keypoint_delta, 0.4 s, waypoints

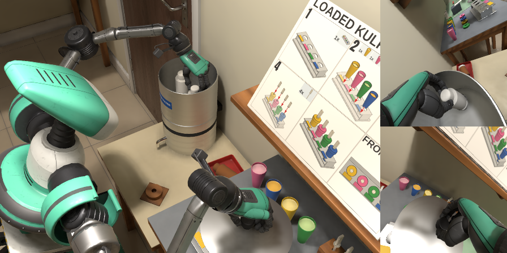R 115 863 519, 0 100 0, 95 0 32, 25, tips 15 26 124, 21 66 125, 4 67 125, -12 61 122, -28 63 109. L -1 995 1129, 0 100 0, -81 0 58, 21, tips 23 -28 124, 23 -67 125, 5 -62 124, -10 -42 56, -22 -41 51. Base. Camera 1887, -1 73 69, 100 2 0

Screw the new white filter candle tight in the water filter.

R499499499515500505486500495t502522493i499488497m500489495l500500500 L499498498517501493486501506t489469487i499520494m501511495r499499499l500500500 B500500500
